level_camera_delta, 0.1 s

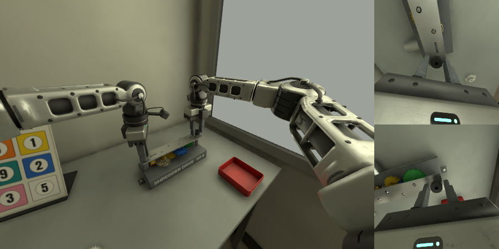R 44 289 483, 0 100 0, 81 0 58, 36. L -149 290 334, 0 100 1, 21 1 -98, 36. Base. Camera 413, 0 47 88, 100 0 0

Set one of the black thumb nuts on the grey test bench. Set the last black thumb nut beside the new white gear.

R500500500500495500464 L500500500500496500468 B500500500
